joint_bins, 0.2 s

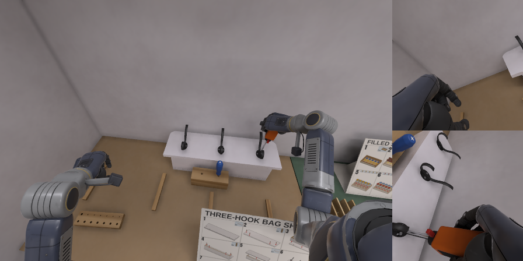R joints 54 37 -23 81 45 -76 -87, 559 -455 1171, 42 -38 -83, 65 76 -2, 36, tips 6 20 123, 21 70 125, 5 72 124, -13 65 122, -27 67 109. L joints 67 15 -69 128 8 -81 10, 460 212 1216, 26 0 -97, -97 0 -26, 13, tips 15 -27 124, 15 -67 126, 6 -43 74, -10 -41 66, -22 -39 60. Torso joints 844. Base. Camera 113 -17 1707, 69 -14 -71, -20 -98 0

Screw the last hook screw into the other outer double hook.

128 129 128 128 128 128 128 57 128 128 128 128 128 128 128 128 128 128 128 128 128 128 128 128 128 128 128 128 128 128 36 128 128 128 128 128 128 128 128 128 128 128 128 128 128 128 128 128 128 128
